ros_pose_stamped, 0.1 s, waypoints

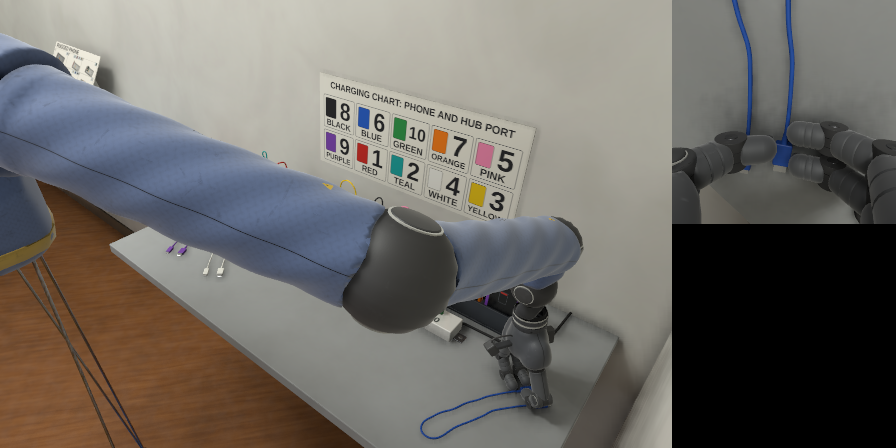R 749 -744 855, 5 -12 -99, 55 83 -7, 9, tips 0 -18 159, 15 12 160, -15 15 160. Base. Camera 35 -951 1661, 58 61 -54, 73 -69 1
pose: {position: {x: 0.7492, y: -0.7441, z: 0.8547}, orientation: {x: 0.283, y: 0.957, z: -0.050, w: 0.042}}
gripper: {position: 0.0085}
thumb: {thumb_x: 0.0000, thumb_y: -0.0177, thumb_z: 0.1587}
index: {index_x: 0.0152, index_y: 0.0115, index_z: 0.1599}
middle: {middle_x: -0.0152, middle_y: 0.0150, middle_z: 0.1602}
base: {forward: 0.0000, left: 0.0000, turn_left: 0.000}

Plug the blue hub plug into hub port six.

pose: {position: {x: 0.7490, y: -0.7441, z: 0.8540}, orientation: {x: 0.284, y: 0.956, z: -0.050, w: 0.047}}
gripper: {position: 0.0057}
thumb: {thumb_x: 0.0000, thumb_y: -0.0182, thumb_z: 0.1587}
index: {index_x: 0.0152, index_y: 0.0041, index_z: 0.1600}
middle: {middle_x: -0.0152, middle_y: 0.0154, middle_z: 0.1596}
base: {forward: -0.0001, left: -0.0002, turn_left: 0.000}
